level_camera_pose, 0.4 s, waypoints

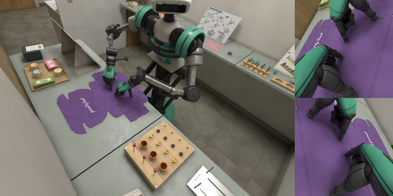R -174 739 797, -1 100 -1, -5 -1 -100, 64, tips 15 -7 124, 15 100 126, 6 43 75, -10 40 66, -21 39 60. L -83 739 702, 0 100 0, 100 0 -5, 65, tips 15 7 125, 16 -101 125, 6 -44 75, -10 -40 66, -21 -40 59. Base. Camera 1574, 8 73 68, 99 -11 0
R456685449499600499495499400064t500500500i500500500m500500500r500500500l500500500 L479685426500600500600500495065t500500500i500500500m500500500r500500500l500500500 B500500500

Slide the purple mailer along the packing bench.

R455686451499600499498499400063t498499499i500501499 L479686427500600500600500498062t503499500i499502500l500500501
